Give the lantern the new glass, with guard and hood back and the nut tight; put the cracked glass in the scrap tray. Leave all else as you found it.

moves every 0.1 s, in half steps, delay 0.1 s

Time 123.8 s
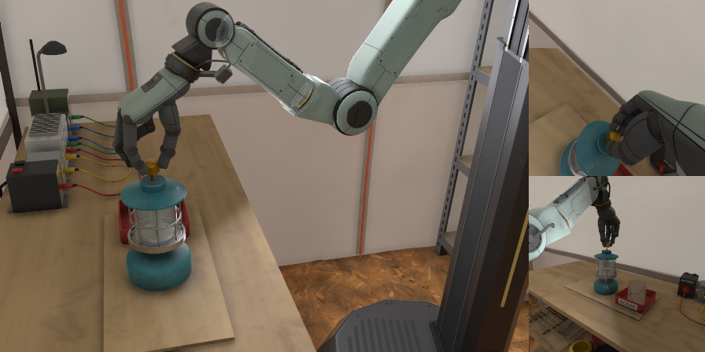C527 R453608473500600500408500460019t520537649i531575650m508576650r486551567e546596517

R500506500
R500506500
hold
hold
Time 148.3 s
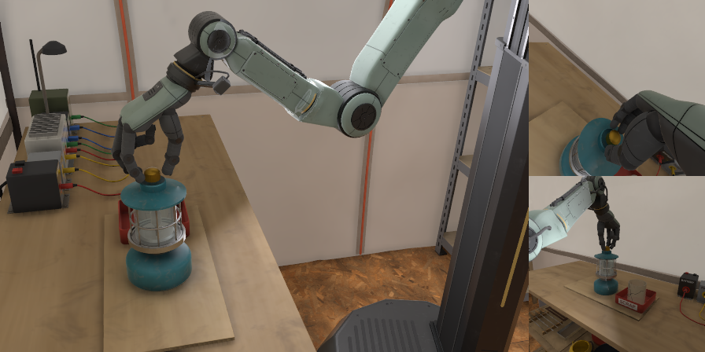C527 R453612473500600501408500460032t519530648i531581650m508582649r487549578e548597517

R500500500496422499500
R499500502498422499500r500500501
R499500502499420498500
R500500500499418498500t500501500i500498500m500499500
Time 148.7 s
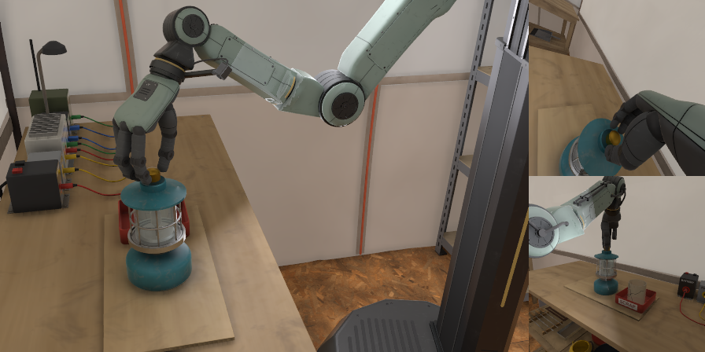C527 R453612473499600501447500415032t519530648i531581650m508582649r487548580e539592521

R500500500498420499500t500504500i500495500m500495500
R500498500500422500500t500508500m500492500
R500498500501430498500t500509500i500495500m500496500
R500498500499444498500t500498500i500495500m500495500
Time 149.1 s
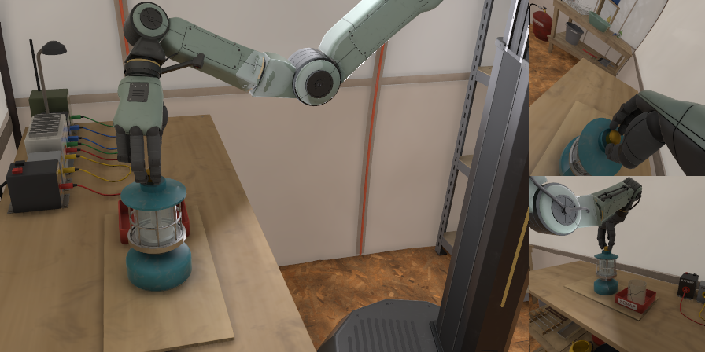C527 R453612473499600500506500400024t519534648i531577650m508577650r487549580e526580521

R500498500498480499500t499500500i499500500m500499500
R501500498500530500500t500505498i499499499m500498499r500500499
R502498501500560500500t501510498i499498499m500498499r500500496
R501498502500574500500t501511497i500496499m500497498
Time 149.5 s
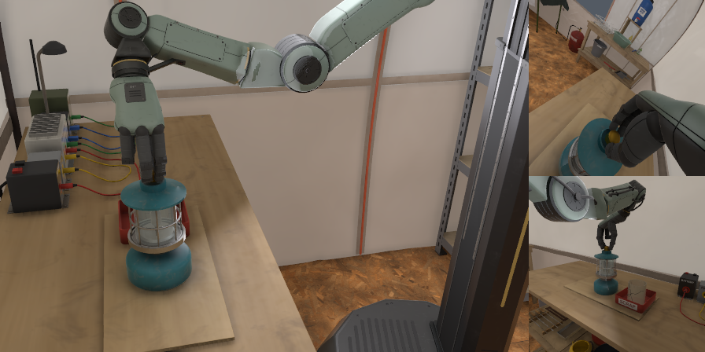C527 R453612473500600500519500402022t519534649i531575650m508575650r487549580e523576521

R500500500500580500500t502510498r500500496
R501500498500582500500i499495499m500495498r500500497
R502498499500584500500r500500497
R502500499500582500500r500500497
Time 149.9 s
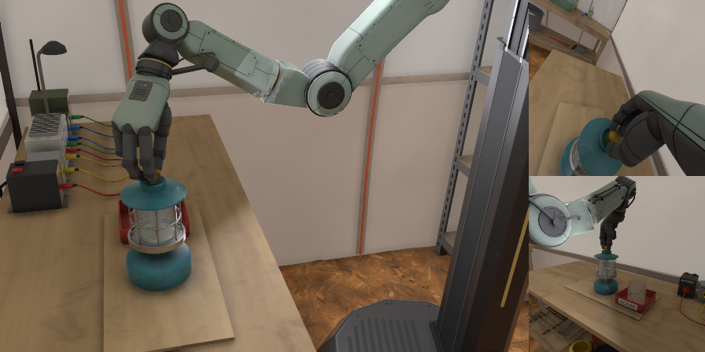C527 R453612473500600500461500408020t519536648i531575650m508575649r487549575e535589522

R501500498499580502500t503510498r500501497
R501498498501578502500r500501497
R501498498502578501500
R501500498502578501500r500501497
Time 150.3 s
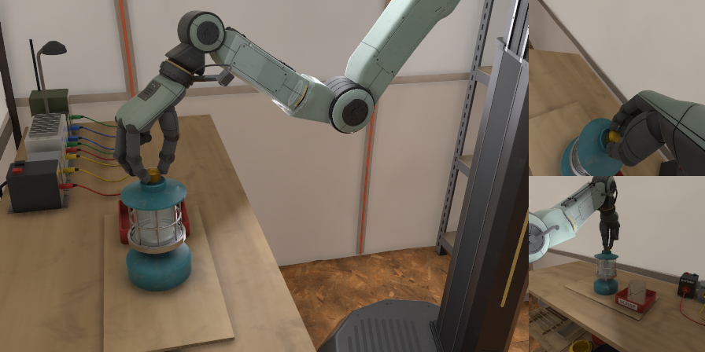C527 R453612473500600499415500448020t519536649i531575650m508574649r487549571e546596519

R501500498502578501500
R501498498502578501500
R501498498502580501500r499501499
R499500498502582501500
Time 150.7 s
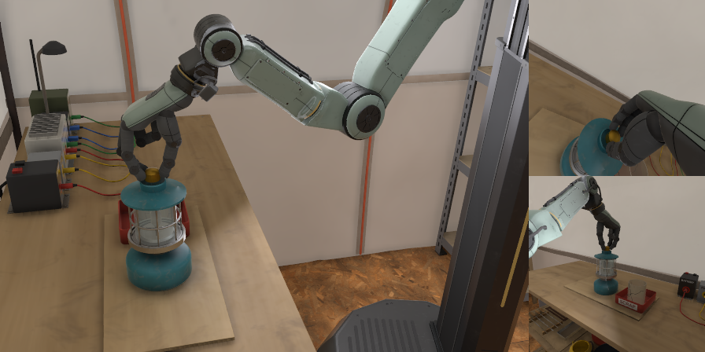C527 R453612473500600499400500505020t519536649i531575650m508574649r487550568e549596512

R499500498502584501500
R501498498502584501500t502509498
R500498500502574499500t501504499i500498499m500498499
R498498499502558499500t500499500i500501500m500501500
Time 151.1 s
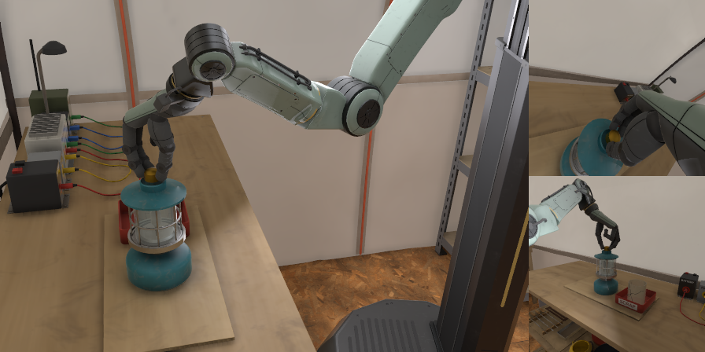C527 R453612473500600499422500563020t519536649i531575650m508574649r486551567e545589501

R500498500502514501500
R500498500500460500500i500501500m500501500
R500500500500428500500t501500500i500501500m500501500
R499500502500418500500t500499500i500502500m500501500
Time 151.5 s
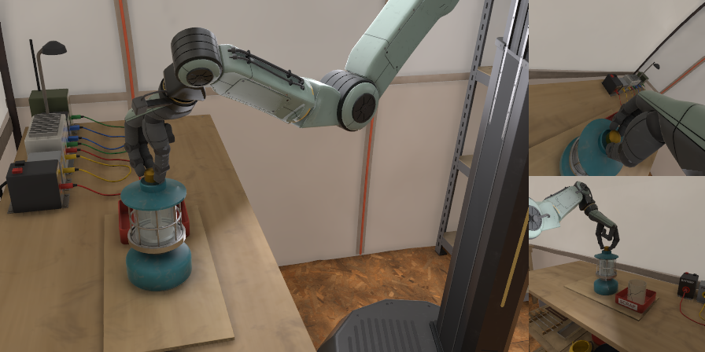C527 R453612473500600500428500570023t519534649i531577650m508576649r486551567e543587499

R500500500500416500500t500495500i500505500m500505500r500499501
R500500500500420500500r501498506
R500500500500422500500t500497500
R502500501498422499500t500500499r500499507
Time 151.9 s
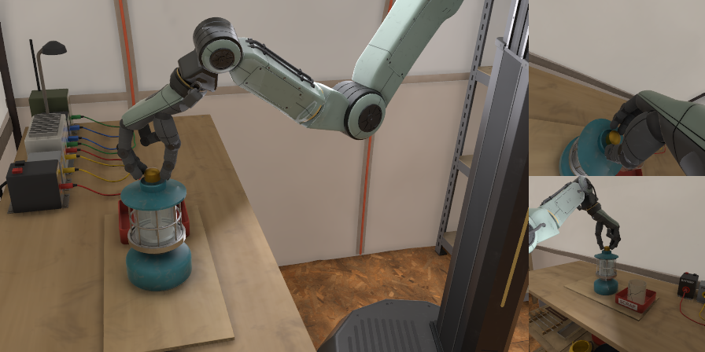C527 R453611473500600501401500514031t519530649i531581650m508580649r486550569e549595509

R501500502498422499500t500501500r500499507
R499500502498422499500
R498500499498424499500
R498502499498424499500r500500501
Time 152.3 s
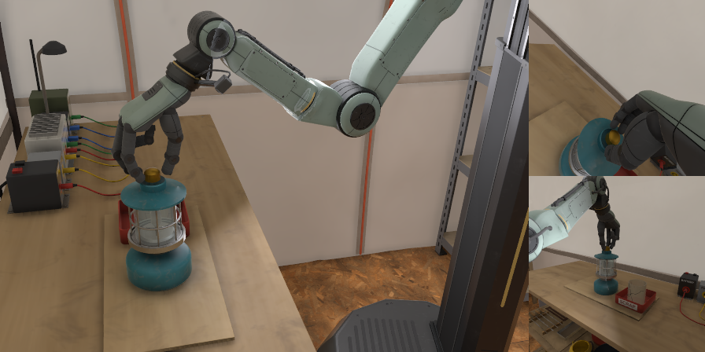C527 R453611473500600501410500456032t519530649i531582650m508581649r487548578e547597517

R500502500499422498500
R499500502499420498500
R499498502499420498500
R500498500499422498500t500504500i500497500m500497500
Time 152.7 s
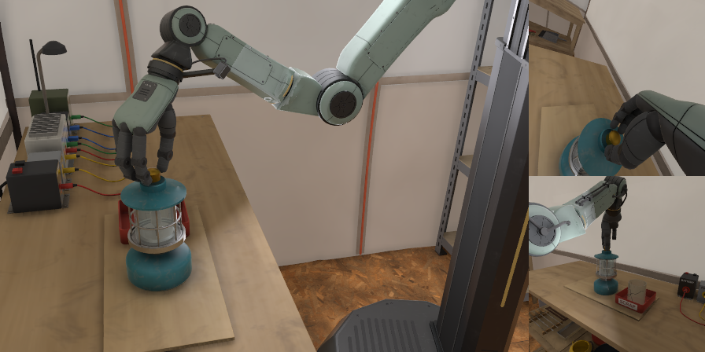C527 R453612473499600501452500413032t519530649i531582650m508581649r487548579e538591522

R500500500499422498500t500506500i500495500m500494500
R500500500499422498500i500495500m500496500
R500498500501434498500t500500499i500495500m500495500
R500498500500448500500t500499500i500495500m500496500
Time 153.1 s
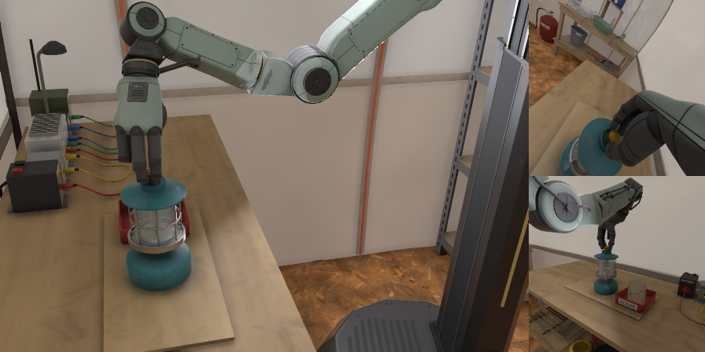C527 R453612473500600500510500401023t520534649i531577650m508577650r487548579e525579521

R502498501500470500500t500501500i500499500m500501500
Rt500507499i500499499m500501499
Rt501511498i499498499m500499499r500500497
Rt500507498i499499499r500500496
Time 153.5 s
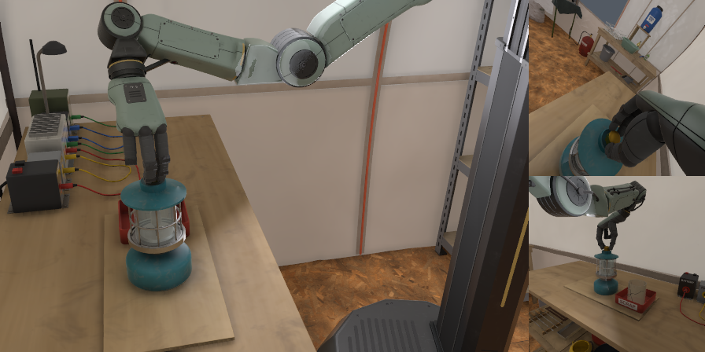C527 R453612473500600500535500406022t520534649i531575650m508576649r487548579e519572519

R501500498500502500500t501507498i499497499m500497499
R501500498500524500500r500500497
R501498498500552500500r500500497
R500498500500566500500t501508498r500500497
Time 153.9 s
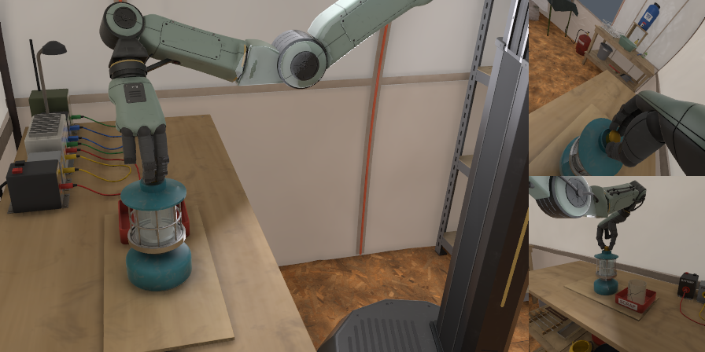C527 R453612473500600500527500404021t519535648i530575650m508575649r487548575e521574520

R500500500500576500500t501509498i500497499m500497499r500501497
R500500500500580500500t501510498i500496499r500501497
R500500500500582500500m499496499r500501497
R501500498499582502500r500501497
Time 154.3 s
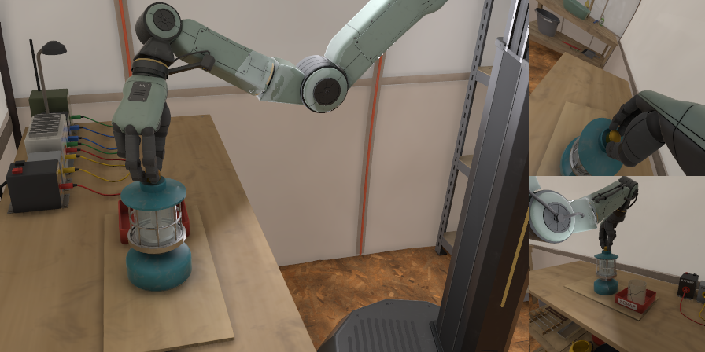C527 R453612473500600500471500404020t519536648i531575650m508576649r487549571e533587522

R501500498499580502500r500501498
R500500500500578500500
R500500500500578500500r500502499
R499500498502578501500
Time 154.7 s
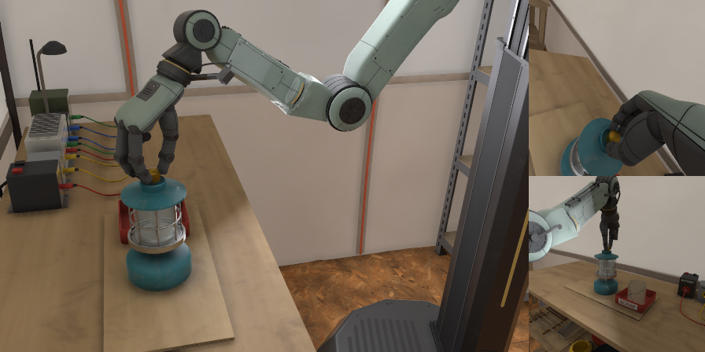C527 R453612473500600499421500439020t519536649i531575650m508575649r487550568e545596520

R500500500502576501500
R500500500502576501500
R498500499502578499500
R498500499501580498500
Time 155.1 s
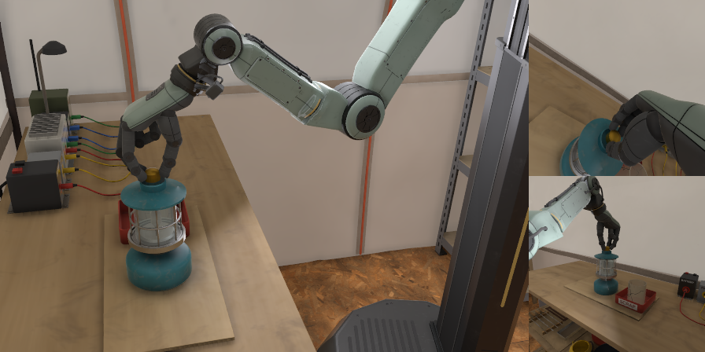C527 R453612473500600499400500494020t519536649i531575650m508575649r487552567e550597513

R500500500500582500500
R500500500502582501500
R500500500502580499500t501508498m500497499
R500500500502568499500t500503500i500499500m500499500
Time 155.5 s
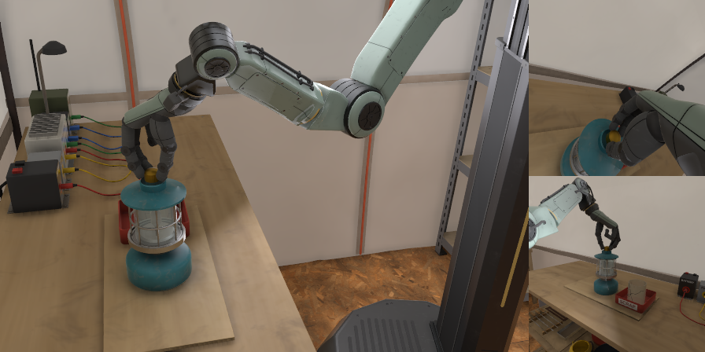C527 R453612473499600499416500554020t519536649i531575650m508575649r487552567e546591503

R500498500502548499500t500499500i500501500m500501500
R499498502501498498500
R499500502500446500500t500499500i500501500m500501500
R501500502500422500500i500501500m500501500
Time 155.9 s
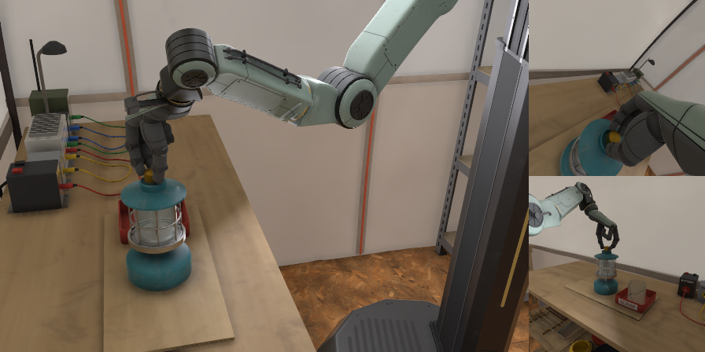C527 R453612472500600500436500576023t519534649i531576650m508576650r487552567e542585498

R501500502500416500500t500498500i500503500m500503500
R500500500498416499500t500496500i500504500m500504500
R500502500498418499500
R500500500498420501500t500498500i500503500m500502500r500498505
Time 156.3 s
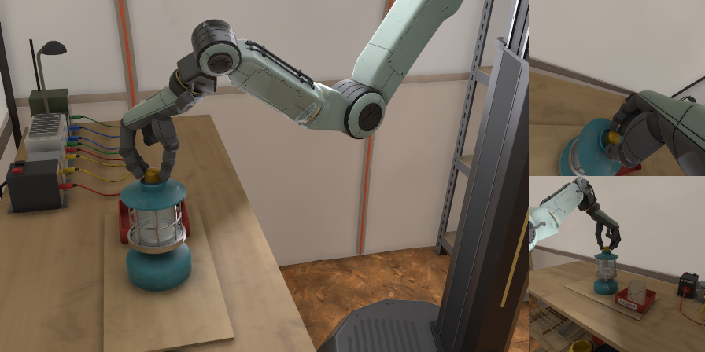C527 R453612473501600501403500526028t519532649i531578650m508579650r487552567e548594508

R500498500498422501500r500496508
R500498500498422499500t500501500r500497508
R500500500498420499500r500499506
R500500500498420501500r500500504
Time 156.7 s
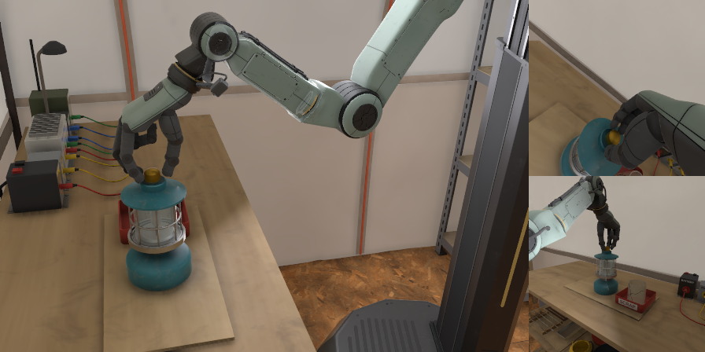C527 R453612473500600501406501466032t519530649i531581650m508581650r487548575e548597516

R499500502498422499500r500500503
R499498502498422499500
R498498499498420499500
R498498499498420499500t500502499m501500500
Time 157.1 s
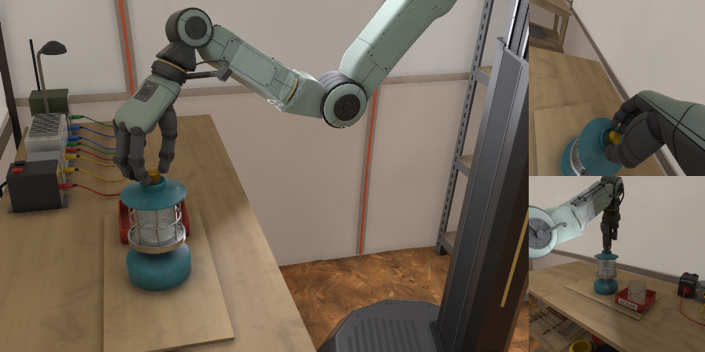C527 R453612473500600501442501419031t519531649i531581650m508581650r487548579e540593521

R500498500498420499500t500506499i499496500m501496500
R500498500498420499500t500506500i499493500m500495500
R500498500498426499500t500504500i500495500m500495500
R500498500498438499500t500498500i500495500m500495500
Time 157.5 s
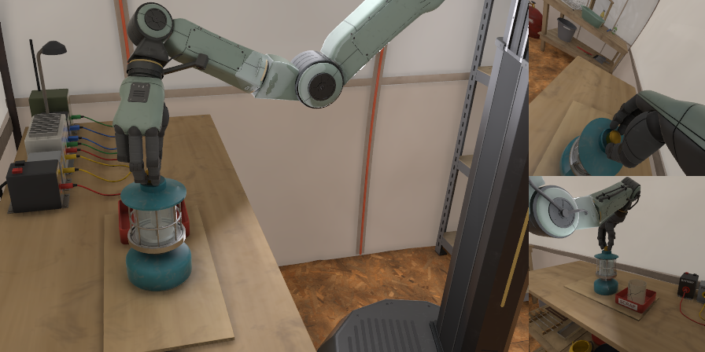C527 R453612473499600500500500400024t520534649i530578650m508578650r487548579e527582522

R500498500501460498500i500496500m500495500
R500498500501508498500t500505499i500499500m500500499
R500498500500550500500t501510498i499498498m500499498r500500497
R501498502499570502500t501513497i499497498m500498498r500500496
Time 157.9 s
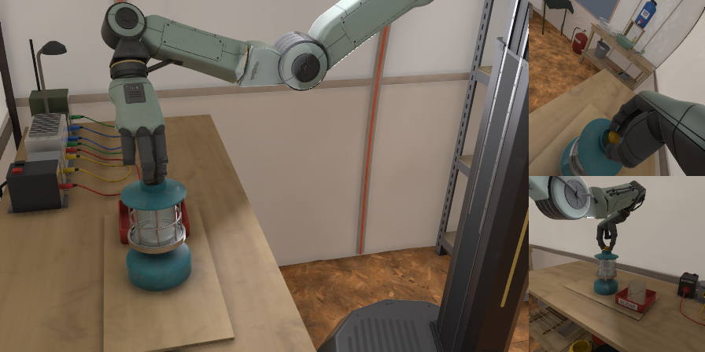C527 R453612472500600500524500403022t519533649i531574650m508574650r487548579e522575520

R502500501500578500500t502510498i499496499m500496499
R501498498500582500500i499494499r500500497
R501498498499582502500r500500497
R501498498499582502500r500500497
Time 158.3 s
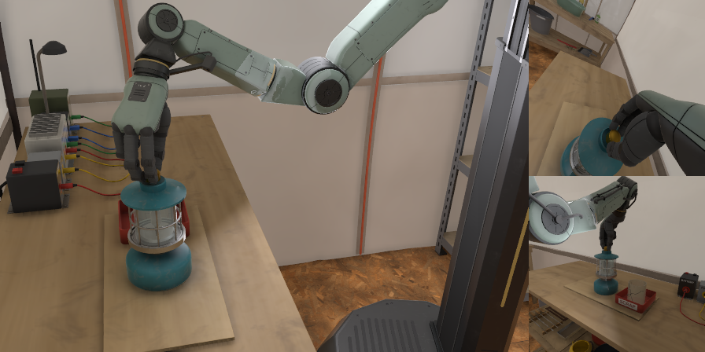C527 R453612473501600500467501406020t519536648i530575650m508575649r487548575e534588522

R502498499500582500500r500501497
R501500498500580500500
R501500498501578502500r500501497
R501498498501578502500
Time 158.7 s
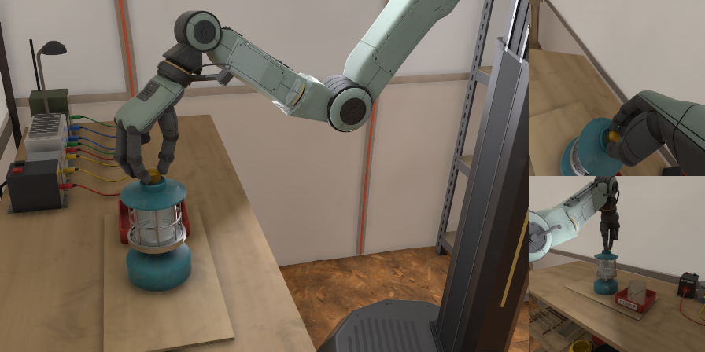C527 R453612473501600500418500443019t519536649i530575650m508574649r487549571e545596519

R501498498502578501500t503509498r500501497
R501498498502578501500
R501498498502578501500
R501498498502580501500
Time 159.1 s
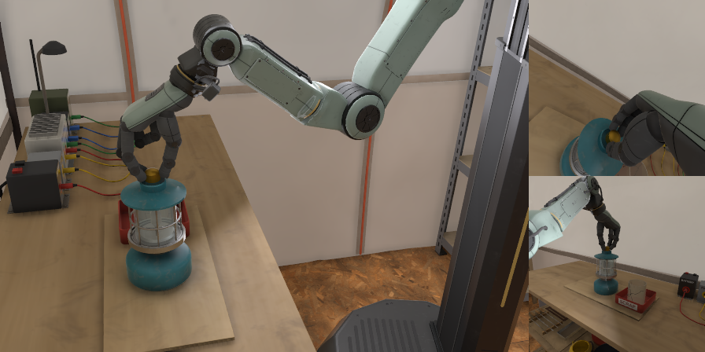C527 R453612473500600500400500499020t519536649i530575650m508574649r487550568e549597512

R501498498502582501500
R501498498502584501500
R499498498502578501500t501506499i500497499m500498499r500501500
R498498499502564501500t500502500i500499500m500499500r500501500
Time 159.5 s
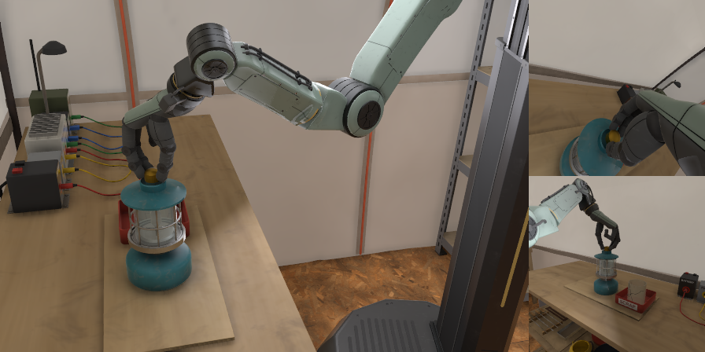C527 R453612473500600499419500558020t519536649i530575650m508574649r487551567e545590502

R500498500500536500500t501500500i500501500m500501500r500499500
R500498500501482498500t501500500r500499500
R500498500501438498500t501499500i500501500m500501500
R500500500500420500500i500501500m500501500
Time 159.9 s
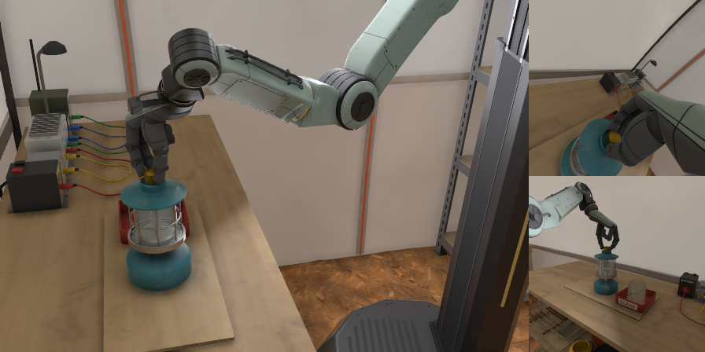C527 R453612473500600500433500574022t519534649i531576650m508576650r487550567e542586499

R500500500499416502500t500496500i500504500m500504500
R500500500499418502500i500505500m500506500r500499504
R500500500500420500500r500499506
R500500500498420499500r500498508
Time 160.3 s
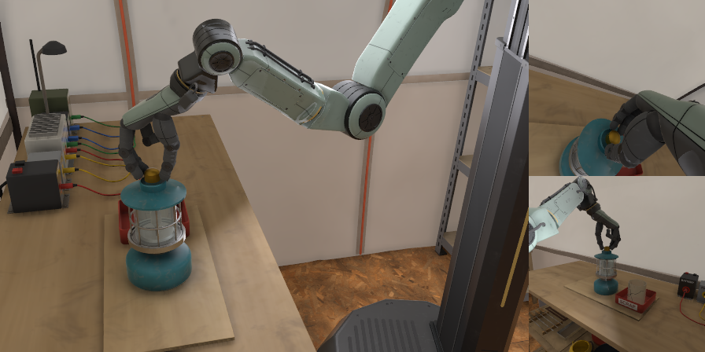C527 R453612473500600500402500521030t519531649i531580650m509580650r487550568e549595509

R500500500498422499500r500499507
R501500502498424499500r500500505
R500500500498422499500r500500503
R500500500498422499500r500500502
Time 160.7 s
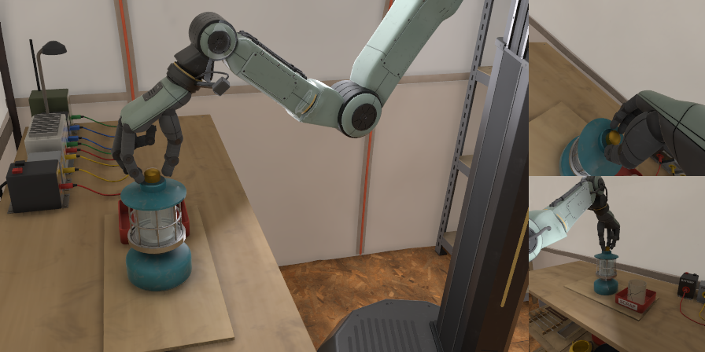C527 R453612473500600501408500461033t519530649i531581650m509582650r487548578e548597517

R500500500498422499500
R500502500499422498500t500501500
R499500502499420498500
R498500501499420498500t500503500i500497500m500498500
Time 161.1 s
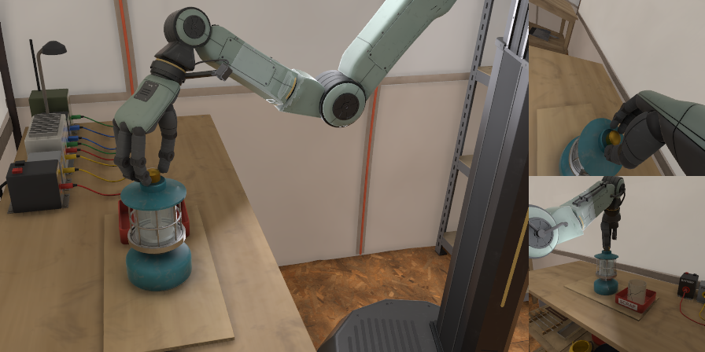C527 R453612473499600501446500416033t519530649i531581650m509582650r487548580e539592521

R500500500499422498500t500506500i500494500m500495500
R500498500501422498500t500506500i500494500m500492500
R500498500500428500500t500502500i500494500m500495500
R500498500498442499500t500500499i500495500m500495500
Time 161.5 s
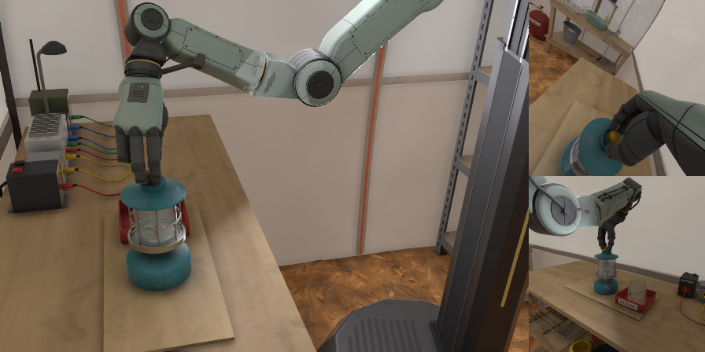C527 R453612473500600501504501400023t520535649i531576650m509577650r487548580e526580521

R500498500501462498500t500505498i500498499m500499499
R500498500501482498500t500510498i499498499m500498499r500500498
R502498501500496500500t500514497i499496498m499497498r500500496
Rt500512497
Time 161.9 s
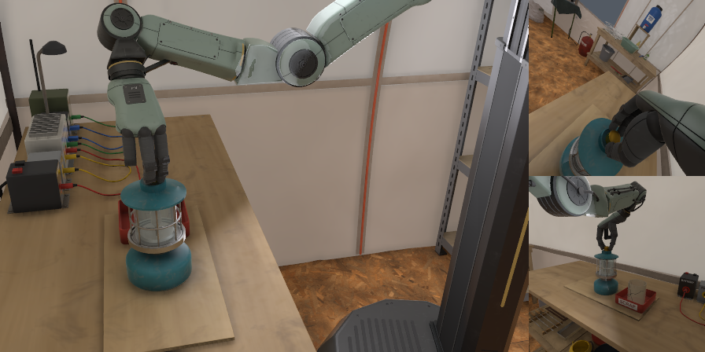C527 R453612473500600500535500406020t520535649i531574650m508575650r487548579e519571519

Rr500500496
R501498498500514500500r500500497
R501498498500542500500r500500497
R500496500500562500500r500501497
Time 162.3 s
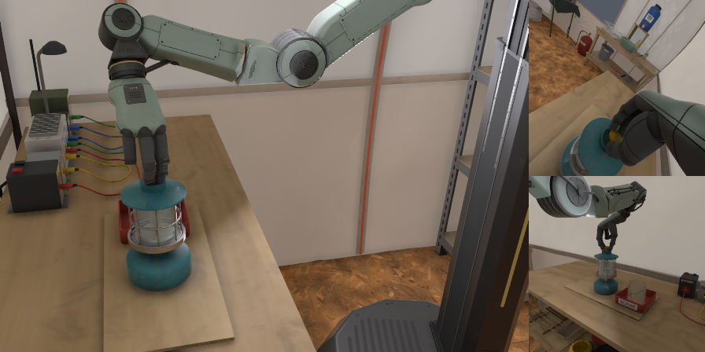C527 R453612473500600500531500405019t520536649i531574650m508575649r487548574e520573520

R500496500500572500500
R501498498500580500500r500501497
R501498498499584502500
R501496498499582502500r500501497
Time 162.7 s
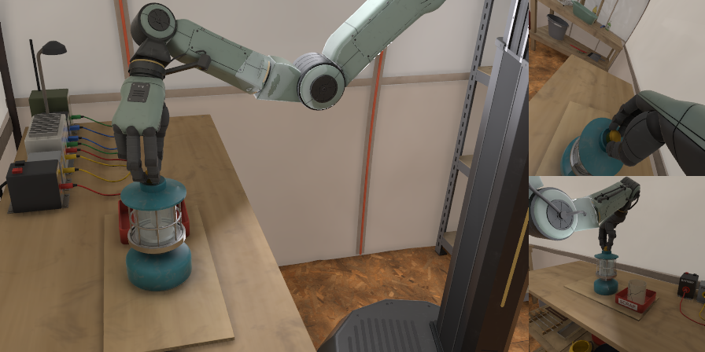C527 R453612473501600500477500403019t519537648i531574650m508575649r487549571e532586522

R501496498500580500500
R499498498502580501500
R499496498501578502500r500501499
R500496500501578502500
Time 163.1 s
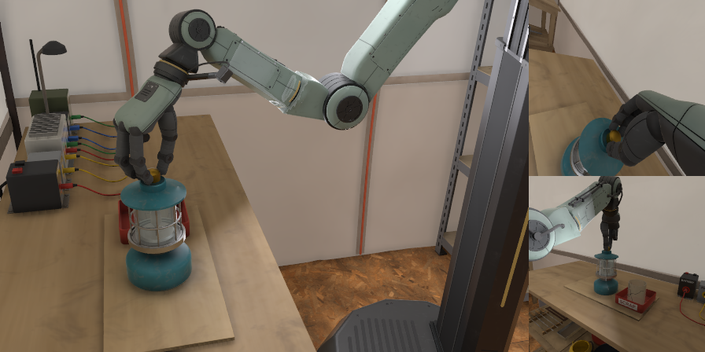C527 R453612473501600500424501435019t519537648i531574650m508575649r487550568e544595520

R498498499502578501500
R498496499502578501500
R500496500502578501500
R498496499502580501500
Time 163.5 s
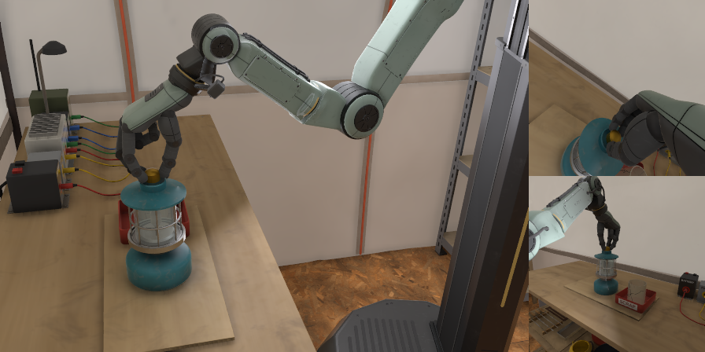C527 R453612473500600499401500489019t519537648i531574650m508575649r487551567e549597514

R498496499502580501500
R500496500502582501500
R499496502502584499500
R499496502502574499500t501505499i499497499m500498499
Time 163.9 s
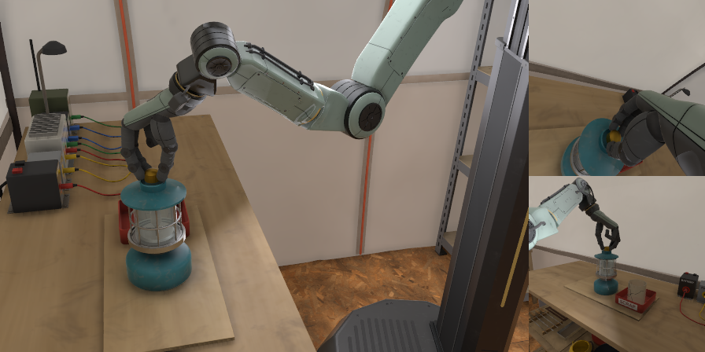C527 R453612472500600499413500549019t519537648i531574650m508575649r487551567e547592504

R499496502502558499500t499500500i500499500m500499500
R499496502502520501500t500499500i500501500m500501500
R501496502500464500500m500501500
R502498501500428500500t501500500i500502500m500502500
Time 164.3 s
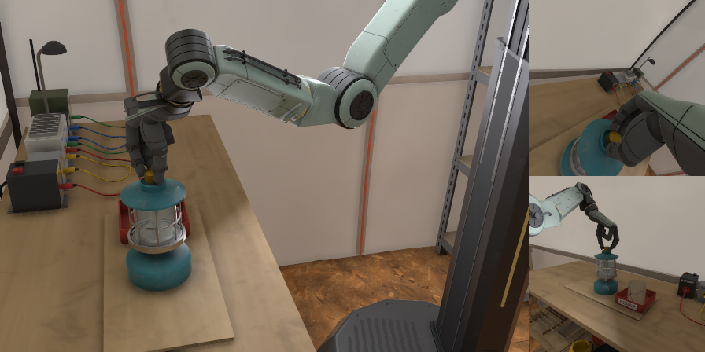C527 R452612473500600500439500579022t518534649i531575650m508576650r487551567e541585497

R501500502500418500500i500502500
R500502500500416500500t500496500i500505500m500504500r500500501
R500502500500418500500i500505500m500504500r500498506
R500500500500420500500r500497508
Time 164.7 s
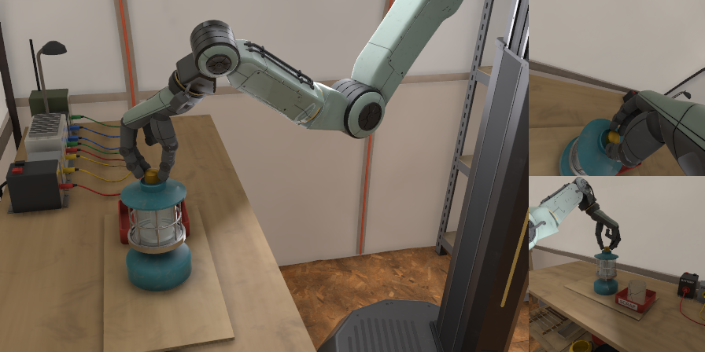C527 R453612473500600500405500531026t519533649i531578650m508578650r487551567e548594507

R502500501498420499500r500497508
R502500501498422499500r500499506
R500502500498422499500m501501500r500500504
R500502500498422499500
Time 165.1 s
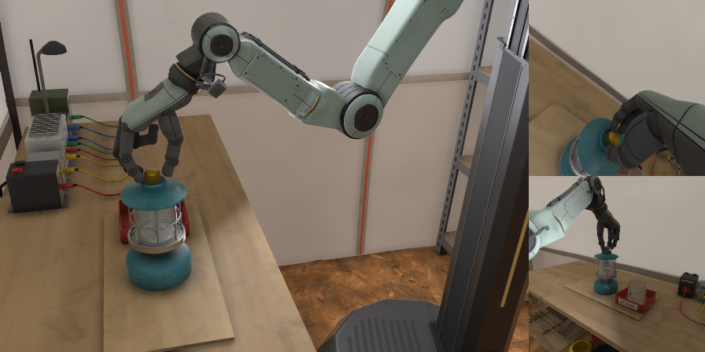C527 R453612473500600501404500472032t519530649i531582650m508581650r487548577e548597516

R500500500498422499500
R500500500498422499500r500500501
R499500502498420499500
R499500502499420498500
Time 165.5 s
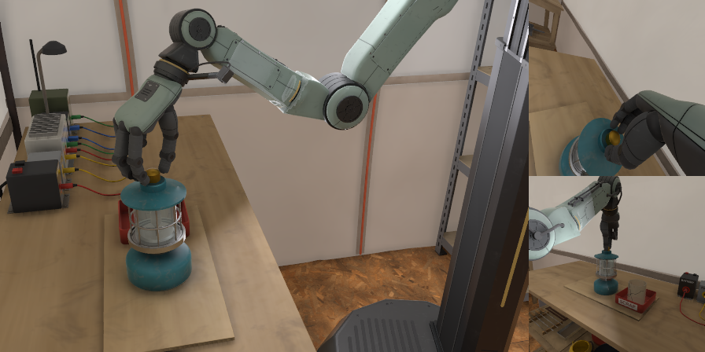C527 R453612473499600501437500422033t519530649i531582650m509582650r487548579e541594521

R500498500499420498500t500504500i500497500m500497500
R500500500499420498500t500506500i500495500m500494500
R500500500498422499500i500495500
R500498500498432499500t500505500i500495500m500495500
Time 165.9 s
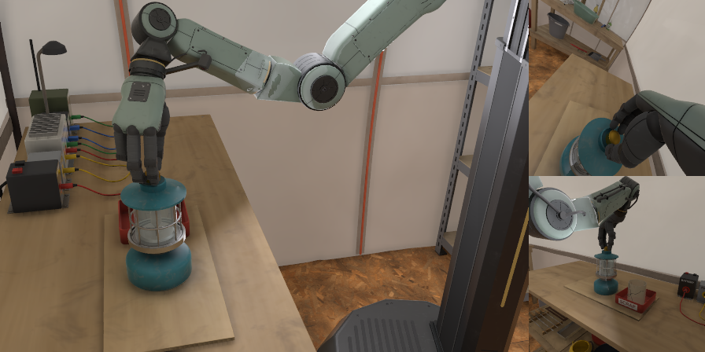C527 R453612473500600501494501400026t519533649i531579650m509579650r487548580e528583522

R500498500501448498500t500500499i500495500m500495500
R501498498501490498500t500503499i499499500m500499500
R500498500500538500500t500508498i499498499m499498499r500501498
R501498502500566500500t501513497i499497498m499498498r500500496
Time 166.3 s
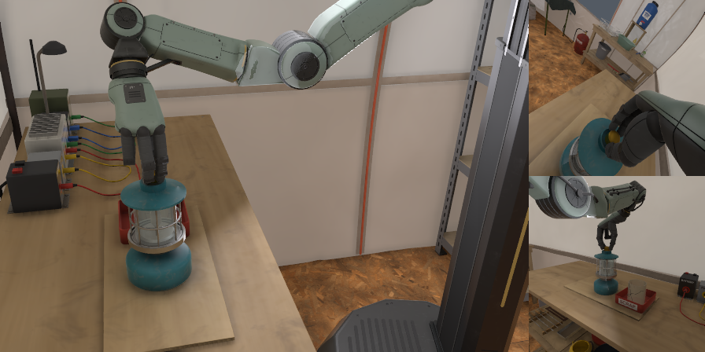C527 R453612473500600500527500404022t520534649i531575650m509575650r487548580e521574520

R502500501500576500500m500497498
R502500499499580502500i499495499m500495498r500500496
R501498498499582502500r500500497
R501498498500580500500r500500497
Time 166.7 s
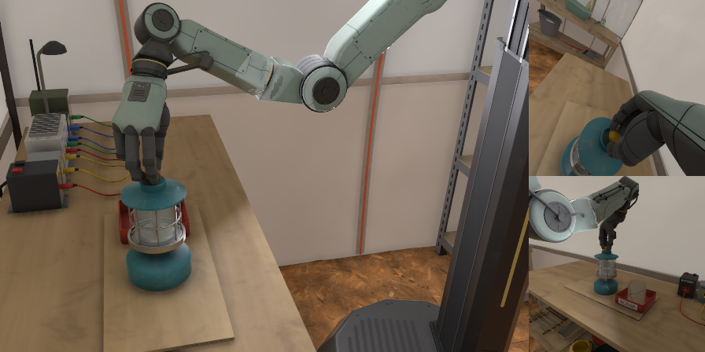C527 R453612473500600500472500404020t518537648i531575650m508576650r487548575e533587522

R501498498500580500500r500501497
R501498498499580502500
R501498498501578502500r500501497
R499498498502566501500
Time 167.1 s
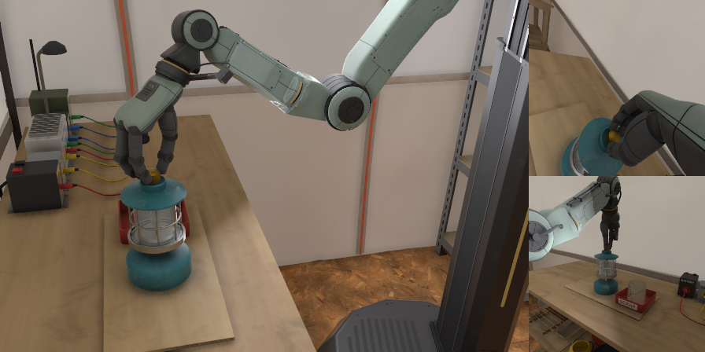C527 R453612473501600499422500438019t518537648i531575650m508575649r487549571e545596520

R499498498502550501500t504510498r500501497
R499498498501530502500
hold
R500498500r500501499
